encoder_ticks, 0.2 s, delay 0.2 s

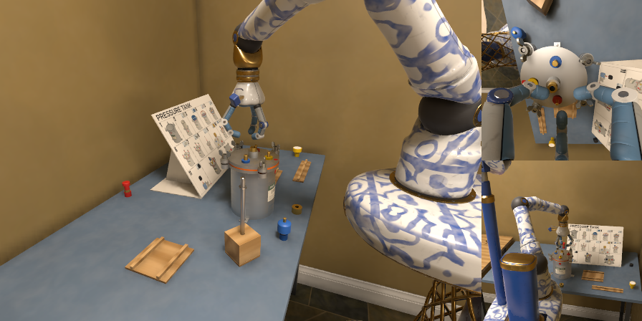R joints -43 44 -71 104 45 68 -11, 498 -50 223, -1 1 -100, 85 -53 -2, 41, tips 0 -29 133, 24 14 132, -25 14 132. Torso joints 582. Base. Camera 276 649 453, 30 -87 -38, -94 -33 0
1559,2546,1238,3231,2564,2823,1921,41,0,-29,133,24,14,132,-25,14,132,582,0,0,2048

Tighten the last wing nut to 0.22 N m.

1611,2495,1369,3181,2477,2782,1491,41,0,-28,132,24,13,132,-25,15,132,581,0,0,2048
